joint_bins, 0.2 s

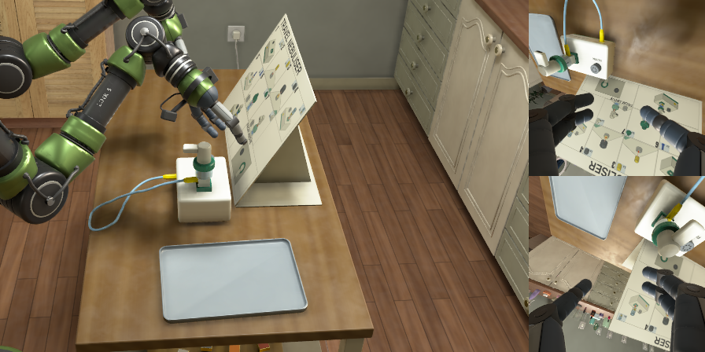R joints -15 17 110 -64 -102 -96, 612 -231 246, 46 -26 -85, 3 96 -28, 70, tips 0 -44 146, 12 43 146, -12 42 146. L joints -17 35 89 -20 -102 -100, 681 27 235, 17 -41 -90, 46 84 -29, 61, tips 0 39 137, 12 -38 139, -12 -38 139. Torso joints 642. Base. Camera -55 -1148 980, 52 62 -59, 79 -61 6

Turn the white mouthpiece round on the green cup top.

138 130 140 143 137 77 142 128 128 128 128 128 128 128 128 128 128 128 128 128 128 128 122 128 128 128 128 128 128 128 128 128 128 128 128 128
